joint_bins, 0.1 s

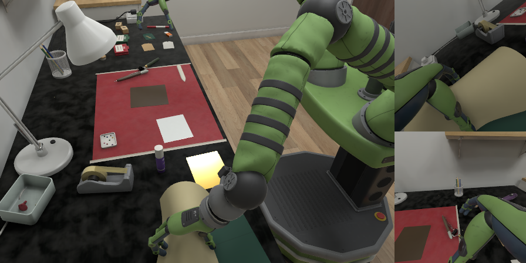R joints 68 32 52 88 -19 28 7, 679 -525 192, 19 46 -87, 93 -37 0, 118, tips 15 -28 141, 23 110 144, 6 110 144. L joints -21 61 -65 90 93 43 -92, 733 388 20, -1 -2 -100, -99 16 0, 97, tips 15 16 145, 23 -95 144, 6 -99 144. Torso joints 377. Camera 788 730 661, -17 -74 -65, -97 23 0

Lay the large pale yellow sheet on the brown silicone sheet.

128 128 128 128 128 128 128 255 128 128 128 128 128 128 128 128 128 127 127 128 128 127 128 129 198 128 127 127 128 128 128 128 128 128 128
